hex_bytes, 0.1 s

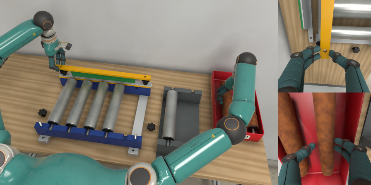R 409 870 735, 0 100 2, -99 0 16, 50, tips 0 -33 145, 12 34 147, -12 34 147. L -351 766 845, 1 100 4, -16 4 -99, 18, tips 0 18 145, 12 -17 147, -12 -17 146. Base. Camera 920, 1 74 67, 100 -1 0

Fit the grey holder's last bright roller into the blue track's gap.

80581670A8008008009B2800800800800800800800800800800800800800800800F95800800800800800800800800800800800800
